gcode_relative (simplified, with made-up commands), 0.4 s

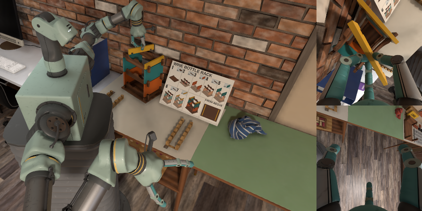R 408 -306 397, 61 26 -75, 56 -81 18, 142, tips 0 -82 147, 71 41 147, -71 41 147. L 309 623 364, 16 8 -98, 49 -87 1, 6, tips 0 17 145, 7 -5 142, -5 -5 142. Base. Camera 323 -710 1020, 7 76 -64, 100 -4 6

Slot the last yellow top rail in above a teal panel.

T2 G91 G1 X-38.2 Y75.3 Z-9.1 A-0.2 B0.1 C10.5 S10.3
